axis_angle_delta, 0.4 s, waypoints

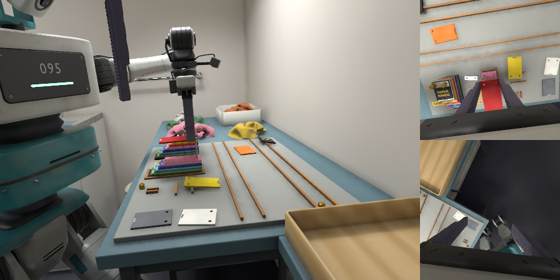R 370 -180 278, 0 0 -100, -71 -71 0, 128. L 340 246 124, 0 0 -100, 41 -91 0, 55. Base. Camera 634 -414 294, -33 91 -26, 95 32 -7

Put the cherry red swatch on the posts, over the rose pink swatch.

right position: 0.0 0.0 0.0
left position: 1.0 0.5 -0.4; rotation: 0.68 -0.50 -0.53 1.2; gripper: 4.6
base: 0.0 0.0 0.0
